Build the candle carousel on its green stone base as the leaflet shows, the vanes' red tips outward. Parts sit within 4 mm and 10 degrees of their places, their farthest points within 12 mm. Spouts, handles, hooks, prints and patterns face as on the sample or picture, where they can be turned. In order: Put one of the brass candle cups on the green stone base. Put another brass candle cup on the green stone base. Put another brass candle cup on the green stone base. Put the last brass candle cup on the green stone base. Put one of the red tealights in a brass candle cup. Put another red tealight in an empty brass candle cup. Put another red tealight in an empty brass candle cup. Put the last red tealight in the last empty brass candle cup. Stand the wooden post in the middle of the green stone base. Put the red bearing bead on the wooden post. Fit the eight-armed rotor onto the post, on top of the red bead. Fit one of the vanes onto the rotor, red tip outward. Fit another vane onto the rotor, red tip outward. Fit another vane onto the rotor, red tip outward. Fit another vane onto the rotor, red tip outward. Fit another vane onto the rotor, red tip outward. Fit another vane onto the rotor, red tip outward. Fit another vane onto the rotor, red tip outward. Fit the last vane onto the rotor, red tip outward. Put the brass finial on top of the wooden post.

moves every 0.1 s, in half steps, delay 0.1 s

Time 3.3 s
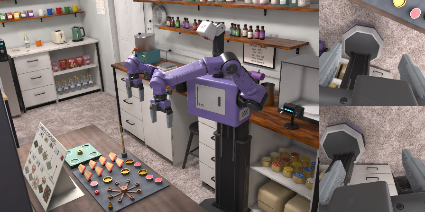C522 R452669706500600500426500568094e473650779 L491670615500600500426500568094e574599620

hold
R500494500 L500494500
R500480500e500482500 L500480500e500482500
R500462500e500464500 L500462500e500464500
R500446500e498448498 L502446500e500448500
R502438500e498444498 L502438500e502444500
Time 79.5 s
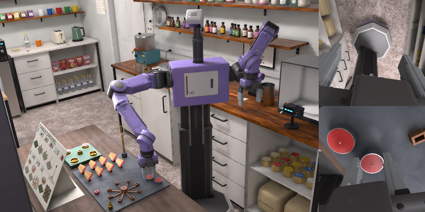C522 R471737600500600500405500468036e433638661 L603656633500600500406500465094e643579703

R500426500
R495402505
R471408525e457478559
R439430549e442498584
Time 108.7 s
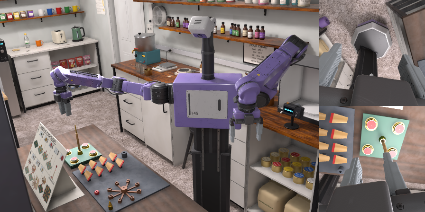C522 R363664661499600499422500563037e435640701 L569656538500600500400500503094e630579586

B500500423
B500500427
B500500433
R502498498 B500500441
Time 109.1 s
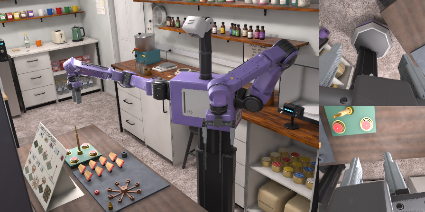C522 R370664703499600499438500579037e448640726 L543656538500600500403500525094e614579571

R501498496 B500500450
B500500460
L502500498 B500500471
R501500496 B500500483
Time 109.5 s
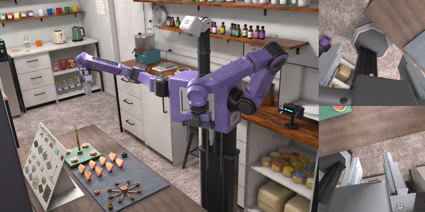C522 R379664728498600499450500587037e458640739 L527656540500600500408500538094e604579564

R499500494 L504500499
hold
hold
R500498500
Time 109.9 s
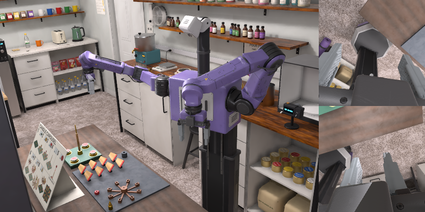C522 R380664731498600499452500588037e459640739 L525656541500600500408500540094e603579564

hold
hold
hold
hold
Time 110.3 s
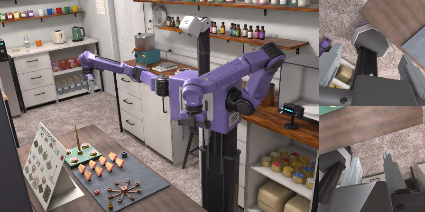C522 R380664731499600499452500588037e459640739 L526656541500600500408500540094e603579564

R504506480
R508516461
R514528429
R518538404
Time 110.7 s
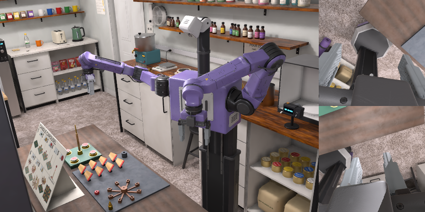C522 R381665727498600500452499587037e460640740 L526656541500600500408500540094e603579564

R522546382
R524550370
R527552367
R528554365
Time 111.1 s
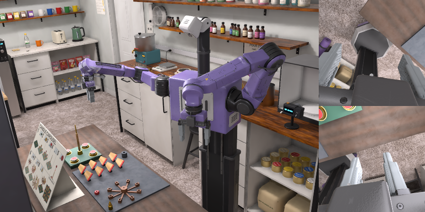C522 R384673708498600500452499588037e459641740 L526656541500600500408500540094e603579564

R527554367
R525554366
R525552366
R526552364
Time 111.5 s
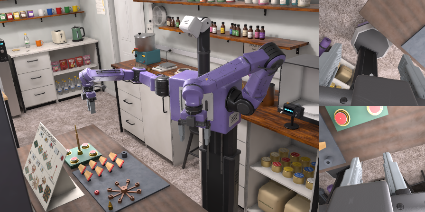C522 R388682686498600500452499588037e454641736 L526656541500600500408500540094e603579564

R526552364500500498500
R525552366
R525552366
R525554366498500500500
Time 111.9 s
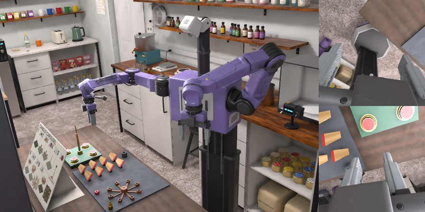C522 R392691664499600501452499588037e444640728 L526656541500600500408500540094e603579564

R527554367
R525552366
R525552366
R525552366
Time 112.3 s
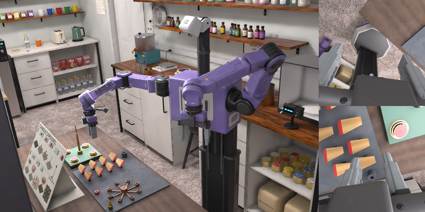C522 R396700642500600500452500588037e433641714 L526656541500600500408500540094e603579564

R525552366
R525552366
R523552366
R525552366
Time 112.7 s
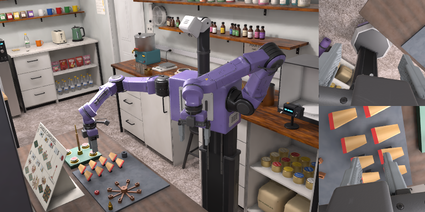C522 R401709619500600500452500588037e425643696 L526656541500600500408500540094e603579564

R523552366
R525552366500500500500e492528370
R523552366
R524552370
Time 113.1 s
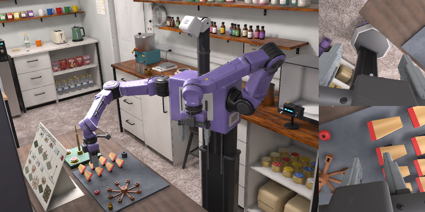C522 R404716600500600501452499588037e423645680 L526656541500600500408500540094e603579564

R522554384
R517556406
R510552439
R504544468
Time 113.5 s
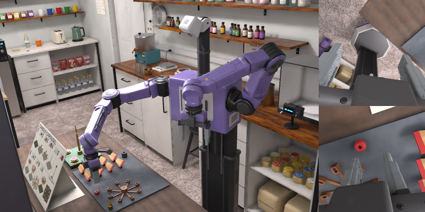C522 R408727578500600501452499588037e427651656 L526656540500600500408500540094e603579564

R498530489
hold
R498504502498500500500
hold
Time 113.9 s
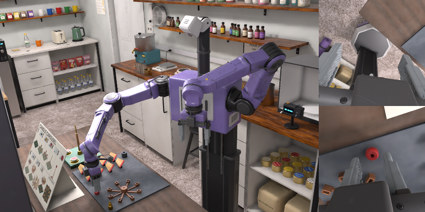C522 R408731576500600501452499588037e428653654 L526656541500600500408500540094e603579564

hold
R500500500
R500510500
R500526500e505518497
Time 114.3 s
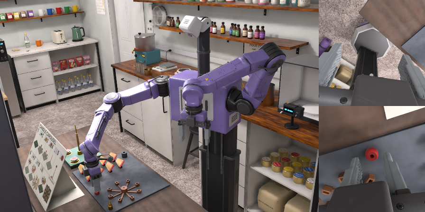C522 R408731576500600500452500588037e427653654 L526656541500600500408500540094e603579564

R500538500e507524495
R500544500
R500536500
hold
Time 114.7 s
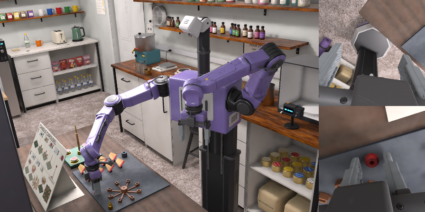C522 R408738576500600500452500588037e429657653 L526656541500600500408500540094e603579564

hold
hold
hold
R500500500500500500481
hold
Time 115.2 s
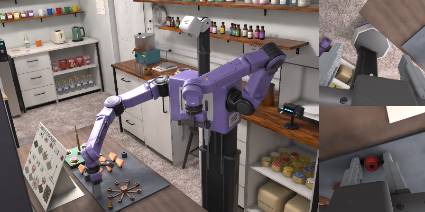C522 R408739576500600500452500588037e429657653 L526656541500600500408500540094e603579564

hold
hold
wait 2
R499482504
R496460511
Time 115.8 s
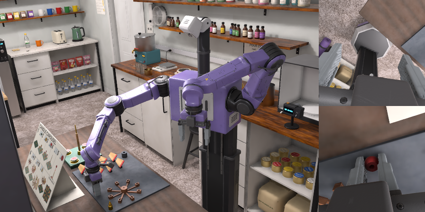C522 R408739576500600500452500588022e429657653 L526656541500600500408500540094e603579564

R485434532
R474418556e475462571
R463414582e474462589
R455418601e479466604
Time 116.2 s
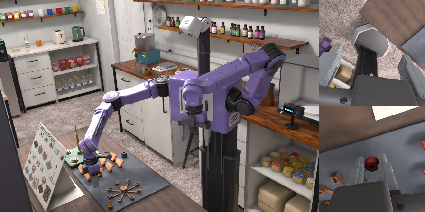C522 R406729582500600500452500587022e426652659 L526656540500600500408500540094e603579564

R451424612
R447430618
R447432618
R447434618
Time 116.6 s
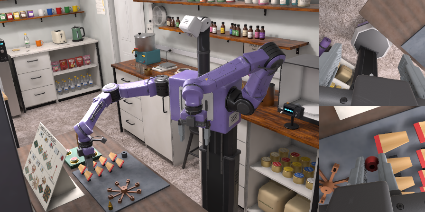C522 R396715602500600499452500588022e423645681 L526656541500600500408500540094e603579564

R447434618
R445434619
R445434619
R445434619
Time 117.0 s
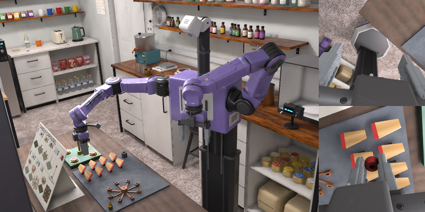C522 R388704622500600499452501588022e426641697 L526656541500600500408500540094e603579564

R445434619
R447434618
R447434618
R447434618
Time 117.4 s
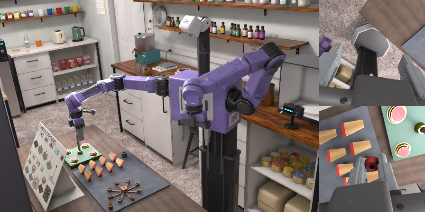C522 R379693642500600500452501587022e430639708 L526656541500600500408500540094e603579564

R445434617
R448438616
R452450607
R459468594
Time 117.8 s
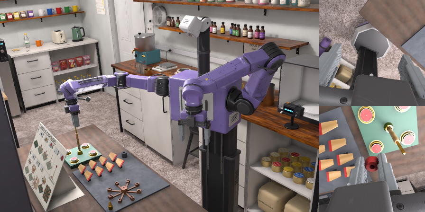C522 R371683659500600499452501588022e433639713 L526656541500600500408500540094e603579564

R471494563
R485514534
R494518511
R500512502
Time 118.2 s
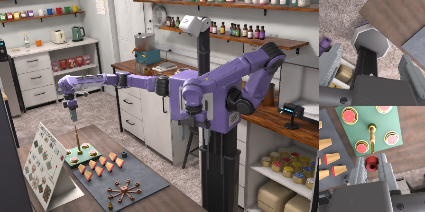C522 R366682669500600500452500587022e434639716 L526656541500600500408500540094e603579564

R500504500500500502500
hold
hold
hold
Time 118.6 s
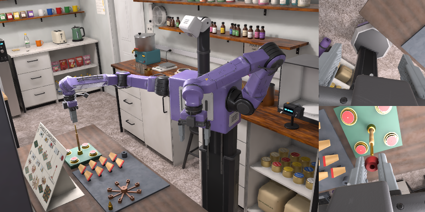C522 R366683669500600500452500587022e435640717 L526656541500600500408500540094e603579564

R500512500
R500524500
R502530500
R502526500
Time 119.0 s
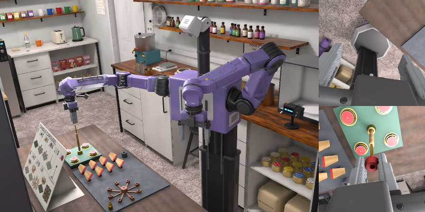C522 R366686669500600500452500588022e435640717 L526656541500600500408500540094e603579564

R500524500
R500528500
R500536500
R500544498
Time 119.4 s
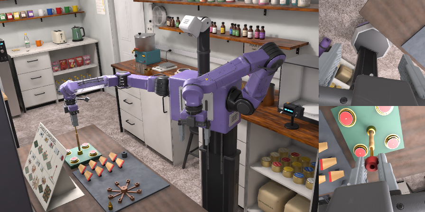C522 R366691669500600500452500588022e435640717 L526656541500600500408500540094e603579564

R500548500
R502550500
R500544500
R502534500
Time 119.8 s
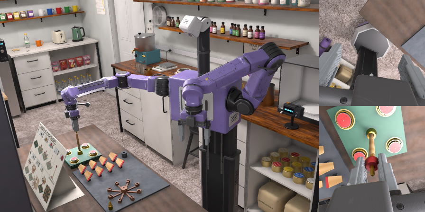C522 R366699669500600500452500587022e435641717 L526656541500600500408500540094e603579564

R500520500
hold
hold
hold
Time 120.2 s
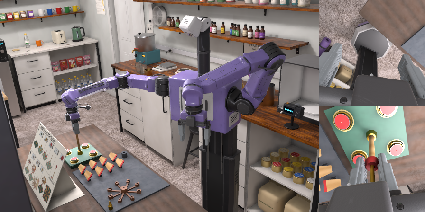C522 R366702669500600500452500587022e435641717 L526656541500600500408500540094e603579564

R500500500500500500524
hold
hold
hold
hold
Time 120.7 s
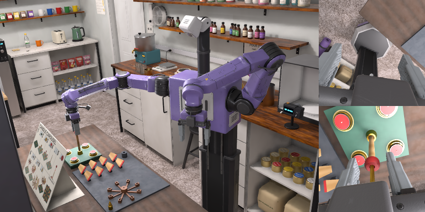C522 R366702669500600500452500588046e435641717 L526656541500600500408500540094e603579564

hold
R502482500
R500462500
R500438500
R503424496
R517418479
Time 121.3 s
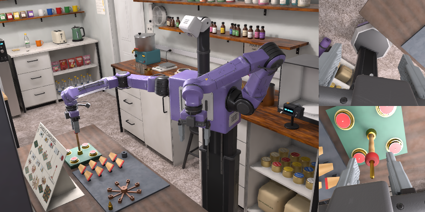C522 R366695669499600500452500587046e435641717 L526656541500600500408500540094e603579564

R535424458
R557454432
R573488411500502500500
R582518400
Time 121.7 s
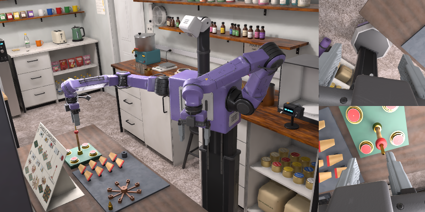C522 R372684662499600500452500588046e435640717 L526656541500600500408500540094e603579564

R584534397500504498500
R586542399
R586544399
R586544399498502500500
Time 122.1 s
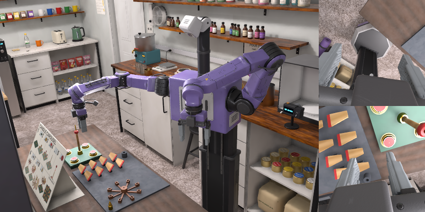C522 R386689645499600500453499588046e433640713 L526656541500600500408500540094e603579564

R586544397498504500500
R584544397
R586544397
R584544399500502498500e471500431
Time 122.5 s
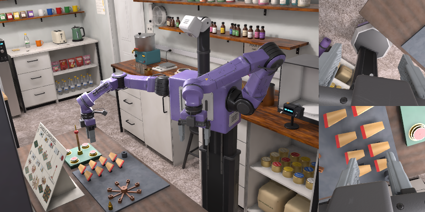C522 R400697628499600500455500589046e429639705 L526656541500600500408500540094e603579564

R586544399500502498500e473504423
R584542399e476506418
R586542399498504500500e480506410
R584542399e483508403
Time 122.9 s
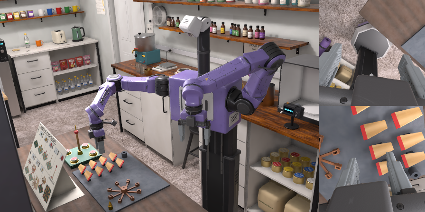C522 R414704611500600501456499590046e424639691 L526656541500600500408500540094e603579564

R584542399e488510398
R584542399498502500500
R582544400
R576550407500504500500
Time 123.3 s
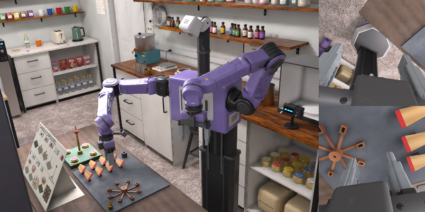C522 R428711594500600500458500591046e423641673 L526656541500600500408500540094e603579564

R570556416e514522399
R557564432e516534420
R543568448
R525562468
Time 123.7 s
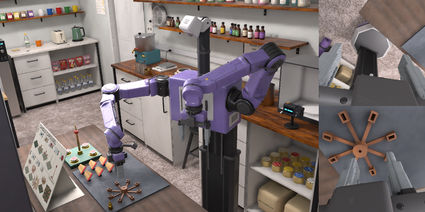C522 R440721580500600501459499591046e425645658 L526656541500600500408500540094e603579564

R509548486
R501530496
hold
hold
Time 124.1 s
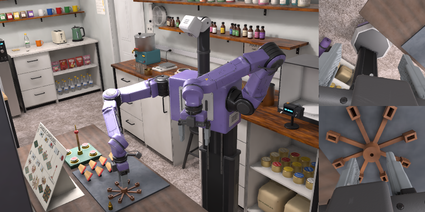C522 R442728577500600501459499591046e426647655 L526656541500600500408500540094e603579564

hold
hold
R500510500
R500524500498500500500
R500536500
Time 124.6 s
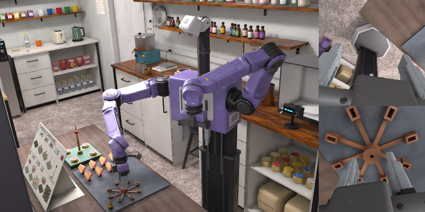C522 R442730577500600500459500591046e427648655 L526656541500600500408500540094e603579564

R498542500
R498538500e505524497
R500532500
R500518500
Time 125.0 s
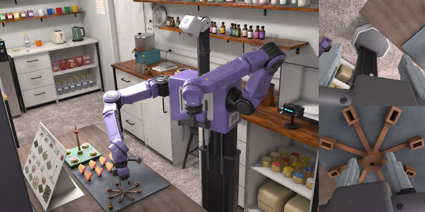C522 R442736577500600500459500591046e427651654 L526656541500600500408500540094e603579564

hold
hold
hold
R500500500500500500478
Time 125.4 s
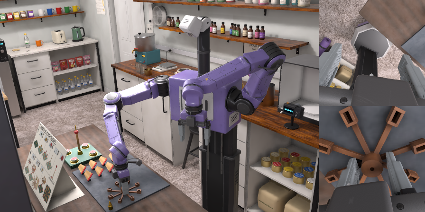C522 R442738577500600500459500591046e427652654 L526656541500600500408500540094e603579564

hold
hold
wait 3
R497482504
R494462509
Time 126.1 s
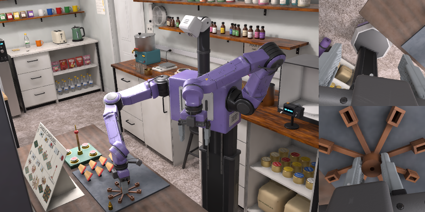C522 R442738577500600500459500591030e427652654 L526656541500600500408500540094e603579564

R478436526
R464422546e480460559
R443418568e478464587
R432422582e482470598
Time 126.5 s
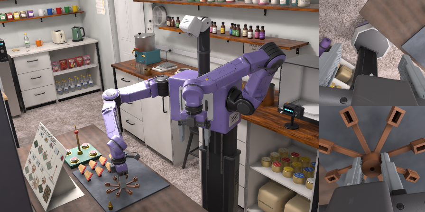C522 R438728582500600499459501591030e424646663 L526656540500600500408500540094e603579564

R424430593
R421434596
R421438598
R421438598
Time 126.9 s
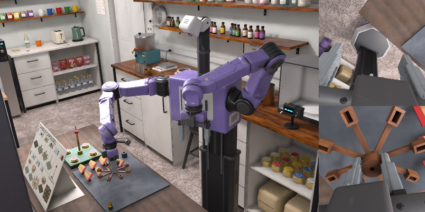C522 R427717595500600499459501591030e423642677 L525656541500600500408500540094e603579564

R421440598
R418438600
R418440600
R418440600
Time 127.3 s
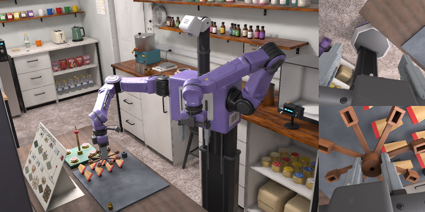C522 R412706613500600499459501591030e426639697 L526656541500600500408500540094e603579564

R418440600502502500500
R418438600
R419438598
R419438598
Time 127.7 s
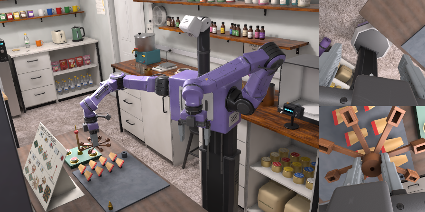C522 R399696629500600499460501592030e430639709 L526656541500600500408500540094e603579564

R419440598
R418440600500500500500
R418440600
R419440598
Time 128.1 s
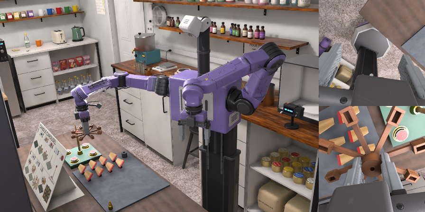C522 R385686646500600499460501592030e434639715 L526656541500600500408500540094e603579564

R421446596
R424456593
R432482582
R443506570
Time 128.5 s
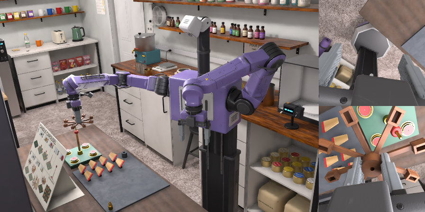C522 R374678660501600499460501592030e434639716 L526656541500600500408500540094e603579564

R462526545
R481532525
R494526507
hold
